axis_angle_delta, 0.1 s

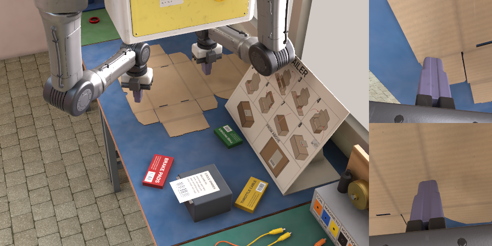R 377 -238 915, 0 0 -100, 3 -100 0, 0. L 310 34 917, 0 0 -100, -48 -87 0, 0. Base. Camera -942 333 1916, 71 -26 -66, -35 -94 0

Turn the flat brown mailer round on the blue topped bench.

right position: 1.0 -0.9 -2.9; rotation: -0.26 -0.19 -0.95 1.5; gripper: 0.0
left position: -0.1 -2.0 -2.1; rotation: -0.07 -0.01 1.00 1.2
base: 0.0 0.0 0.0
